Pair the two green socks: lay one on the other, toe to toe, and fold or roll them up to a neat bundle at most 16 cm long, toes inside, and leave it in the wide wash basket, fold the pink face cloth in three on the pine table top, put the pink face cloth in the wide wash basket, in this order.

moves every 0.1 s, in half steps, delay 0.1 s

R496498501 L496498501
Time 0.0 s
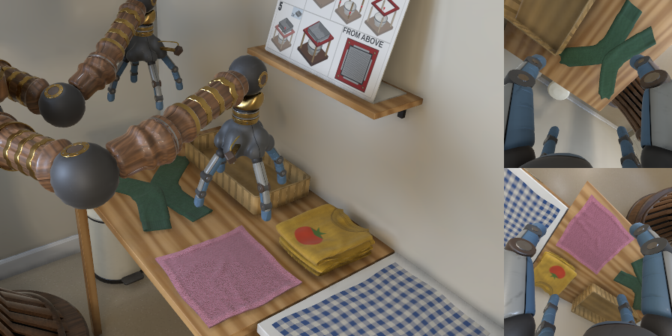C532 R503683520500600500449500586195t500390679i609500679m500609679r391500679e438627440 L425680645500600500551500414195t500610679i610500679m500390679r390500679e389654558

Li503500499r497500499
Li513500495r487500495
Li523500489r477500489
L498500500i529500483r471500483
Li522500484r477500484
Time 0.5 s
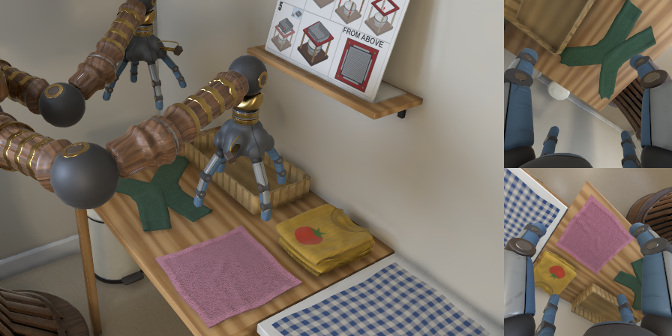C532 R503683520500600500449500586195t500390679i609500679m500609679r391500679e438627440 L425680645500600500551500414195t500610679i628500671m500390679r373500671e389654558

Li512500491r488500490
Li505500496r495500495
Lr495500496
Li504500496m500501500r495500495
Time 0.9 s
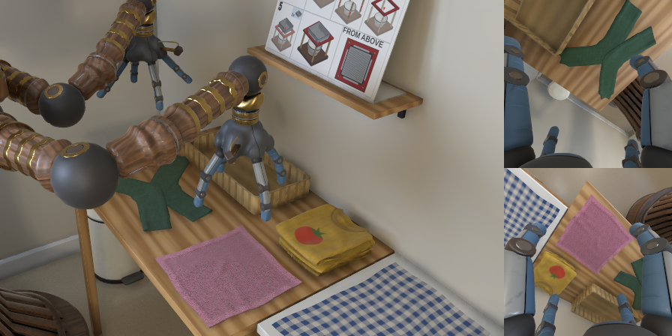C532 R503683520500600500449500586195t500390679i609500679m500609679r391500679e438627440 L425680645500600500551500414195t500610679i643500660m500390679r359500662e389654558

R494504511500502500500t500506500i494500500m500494500r506500500 L499504504500502500500t500494500i502500498m500506500
R487514528500506500500t500512500i489500500m500489500r511500500 L502512509500504500500t500488500m500511500e502492502
R478528551500510500500t500511500i489500500m500489500r511500500 L507526516500506500500t500488500m500511500e499480496
R469538569500514498500t500508500i489500500m500489500r511500500 L511538518500510498500t500491500m500511500e497474493
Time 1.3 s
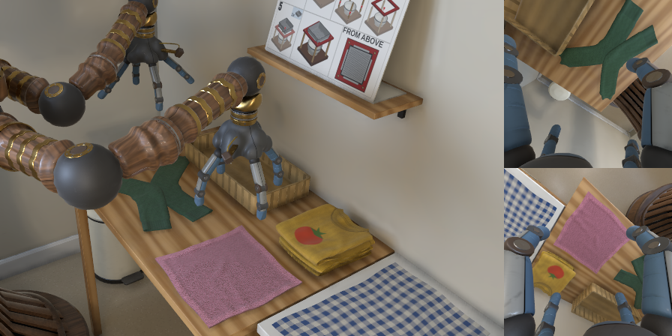C532 R501686524500600500452500588181t500400679i601500679m500601679r399500679e439628441 L426682646499600500549500413181t500600679i646500658m500399679r359500662e389653558

R464546581500516498500t500506500i489500500m500489500r511500500 L516548523500514498500t500494500m500511500e499472496
R461548586500518500500t500505500i489500500m500489500r511500500 L519554526500514500500t500495500m500511500e503462505
R461550588500518500500t500506500i489500500m500489500r511500500 L521558528500514500500t500495500m500511500e505458507
R461552588500518500500t500507500i489500500m500489500r511500500 L521560528500516498500t500493500m500511500e508466514
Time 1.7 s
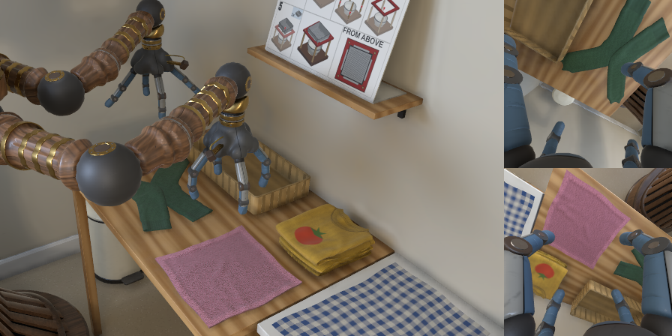C532 R494697542500600500463500593159t500408679i587500679m500587679r413500679e446631448 L430693651499600499540500409159t500591679i646500658m500413679r359500662e390646558

R461550588500518500500t500508500i489500500m500489500r511500500 L521558528502518498500t500492500m500511500e512498521
R463550589502518500500t500508500i489500500m500489500r511500500 L519558530502516498500t500492500m500511500e516522525
R461550586502518500500t500509500i489500500m500489500r511500500 L519560530500516498500t500492500m500512500
R461550586502518500500t500509500i489500500m500489500r511500500e534528566 L521562528500516498500t500492500m500512500
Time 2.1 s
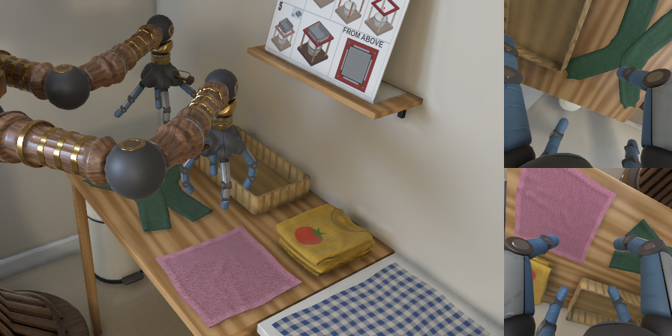C532 R486708561500600499477500597136t500418679i574500679m500574679r426500679e454636460 L435707657499600500529500404135t500582679i646500658m500426679r359500662e392644562

R461548588500518498500t500509500i488500500m500488500r512500500 L521560528500516498500t500492500m500512500
R461550588500518498500t500509500i488500500m500488500r512500500 L519558530500516498500t500492500m500512500
R461548586502516500500t500510500i488500500m500488500r512500500 L517554528500514498500t500492500m500512500e513526529
R464548581502516500500t500512500i487500500m500487500r513500500 L516546521500512498500t500489500m500512500
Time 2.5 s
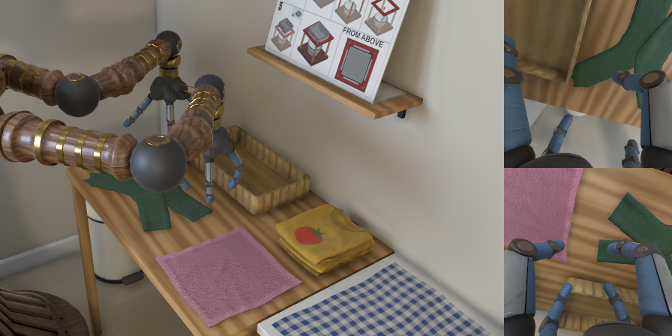C532 R478720580500600499491501600110t500430679i560500679m500560679r440500679e462642476 L440720664499600500517500401110t500571679i646500658m500441679r359500662e395651569

R469540567502514500500t500512500i487500500m500487500r513500500e517526562 L511534516500510498500t500488500m500513500
R476528550500510498500t500512500i488500500m500488500r512500500 L508526512500508498500t500488500m500513500
R487512528500506498500t500513499i494500499m500494499r506500499 L502514509t500487500m500506500
R492504511t500513499i496500499m500496499r504500499 Lt500487500m500505500
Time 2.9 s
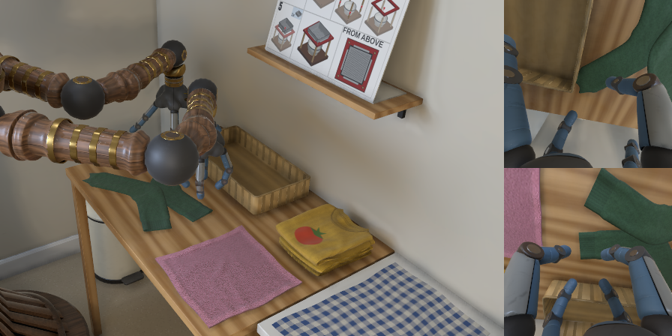C532 R473728593500600499500501600080t500446679i545500679m500545679r455500679e466647490 L444728667500600500510500400081t500557679i646500658m500456679r359500662e397655573

Rt500504499i493500498m500493498r507500498 Lt500487500
R498498500t500511495i479500492m500479492r521500492 Lt500496498i499500501m500509497r495500496
Rt500504501i501500501m500501501r499500501 Lt500488495i494500505m500521492r498500498
Rt500508498i492500497m500492497r508500497 Lt500497499i499500500m500503499r495500496
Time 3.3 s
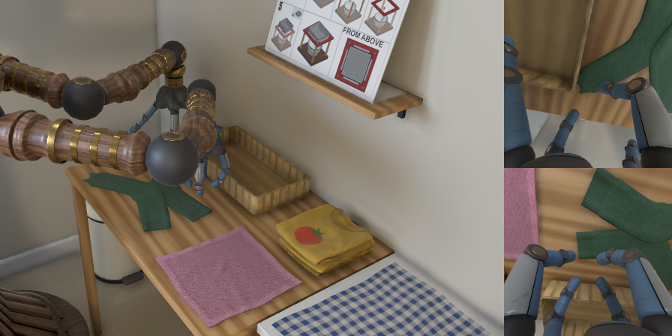C532 R473728594500600500501500600053t500458676i531500675m500531675r469500675e466648491 L444728667500600500510500400061t500544678i645500658m500463678r358500662e397656573

Rt500516495i483500492m500483492r517500492 Lt500490498i497500503m500507497r499500499
R496496501t500498501i508500502m500508502r492500502 L496498501t500503503i504500497m500488504r495500496
Rt500492504 Lr495500496
R496496501
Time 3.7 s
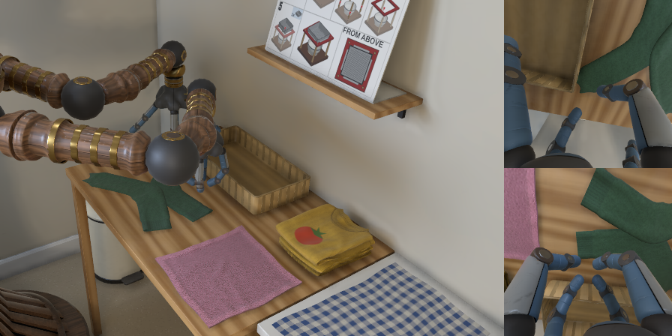C532 R473728594500600500501500600046t500464676i530500675m500530675r470500675e466648491 L443728667500600500510500400052t500538678i645500659m500466677r358500661e397656573

Ri507500502m500507502r493500502 L498498502
Lr499500499
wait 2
Re500504502 Le501500504
hold
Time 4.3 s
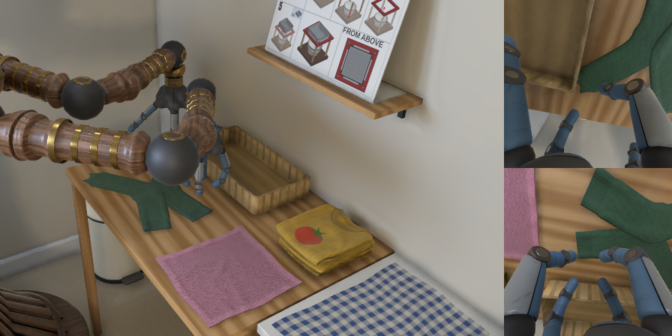C532 R473728594500600500501500600065t500458679i542500679m500542679r458500678e466648491 L443728667500600500510500400061t500541679i646500658m500460679r354500658e397656574

R498500500e500498502 Le501498504
Re500496502 Le501498504
R498498502e500496502 Le501496506
Re500500502
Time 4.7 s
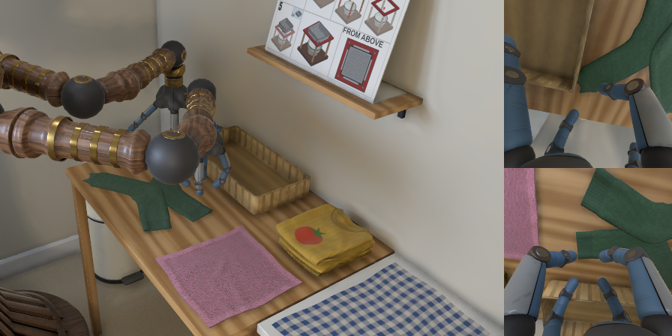C532 R473728594500600500501500600065t500458679i542500679m500542679r458500679e466647491 L443728667500600500510500400061t500541679i646500658m500460679r354500658e397655574

Re500496502
hold
Re500490502 Le501492504
Re499486504 L496500499e501488504
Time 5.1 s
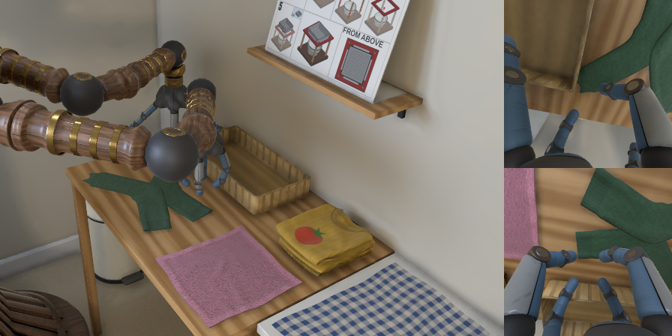C532 R473728594500600500501500600065t500458679i542500679m500542679r458500679e466646491 L443728667500600500510500400061t500541679i646500658m500460679r354500658e397653574

Re499486504 Le499486506
Re499492504 Le499490506
Re499488504 L498500502e500486508
Re499488504 Le500486508
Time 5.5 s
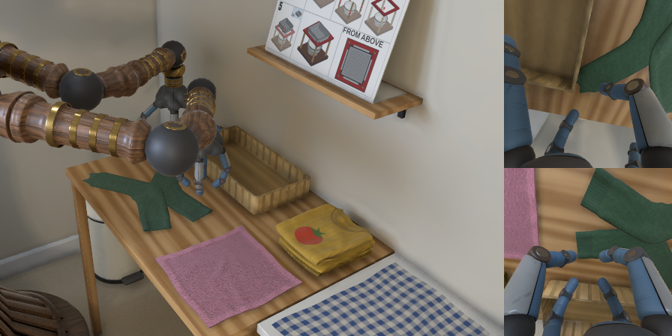C532 R473728594500600500501500600065t500458679i542500679m500542679r458500679e466642492 L443728667500600500510500400061t500541679i646500658m500460679r354500658e397650574

Re499488504 Le499486508
Re497488504 Le499486508
Re497486506 Le499482508
Re497484506 Le499482508
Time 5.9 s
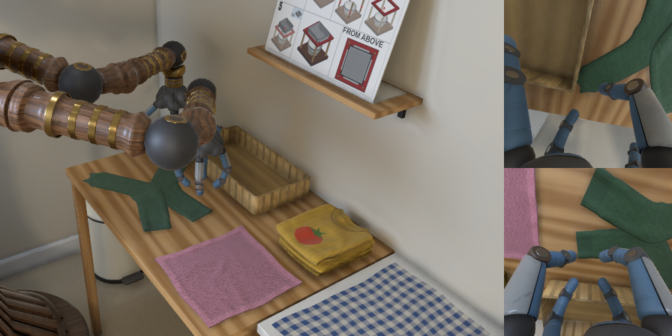C532 R473728594500600500501500600065t500458679i542500679m500542679r458500679e465639492 L443728667500600500510500400061t500541679i646500658m500460679r354500658e396646575

R498500500e497484506 Le498484510
Re497484506 Le498482510
Re497484507 Le498480510
Re497484507 Le498482510
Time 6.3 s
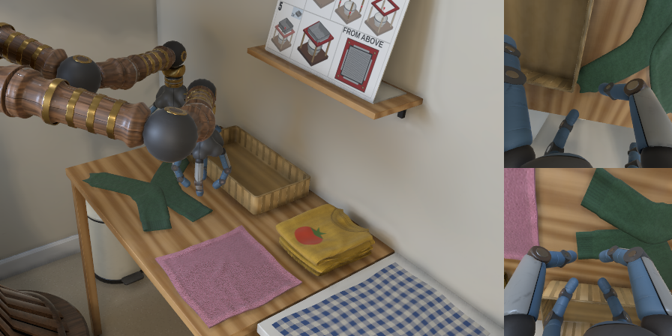C532 R473728594500600500501500600065t500458679i542500679m500542679r458500679e465635493 L443728667500600500510500400061t500541679i646500658m500460679r354500658e395642576

Re497486507 Le498484510
Re497486507 Le498484510
Re497486507 Le498484512
Re495486507 Le498484512
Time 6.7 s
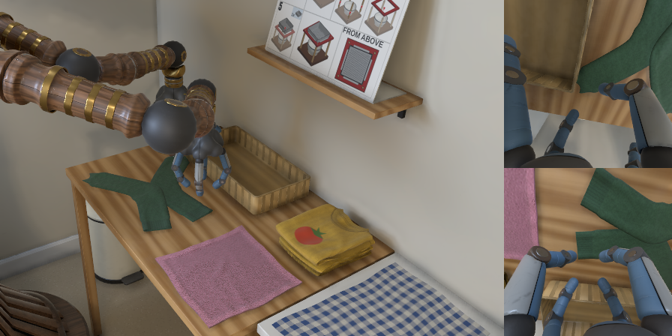C532 R473728594500600500501500600065t500458679i542500679m500542679r458500679e464631494 L443728667500600500510500400061t500541679i646500658m500460679r354500658e395638577

Re495486507 Le498482512
Re495484507 Le498482512
Re494484509 Le497482514
Re494484509 Le497480514
